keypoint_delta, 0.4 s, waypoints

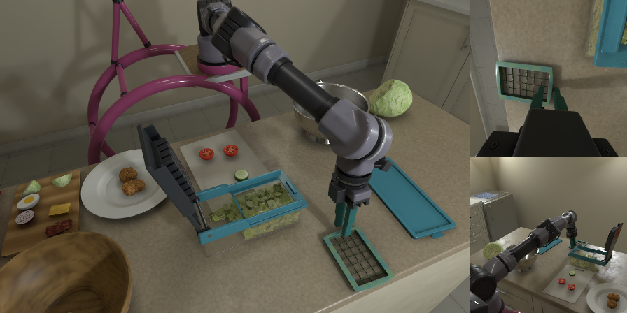R 223 585 389, 4 99 -13, -29 14 95, 19. Camera 1530, -3 67 74, 100 5 0

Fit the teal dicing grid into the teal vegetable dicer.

R499515501
